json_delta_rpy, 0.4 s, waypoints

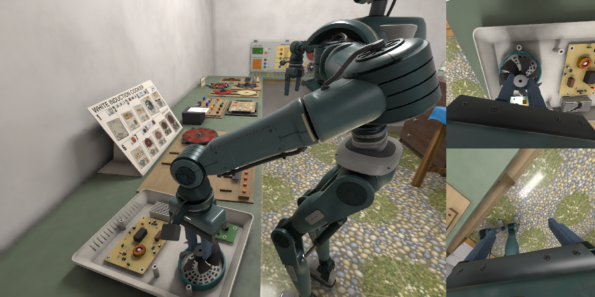R 378 -282 982, 0 0 -100, 0 -100 0, 110. L 126 638 858, -1 1 -100, 99 10 0, 28. Base. Camera -131 849 1275, 58 -66 -47, -75 -66 -1

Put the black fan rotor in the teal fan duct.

{"right": {"position": {"x": 0.0, "y": 0.0, "z": 0.1}}, "left": {"position": {"x": 0.6, "y": -0.7, "z": -16.3}, "rotation": {"roll": -0.4, "pitch": -0.3, "yaw": 0.0}, "grip": 0.22}}
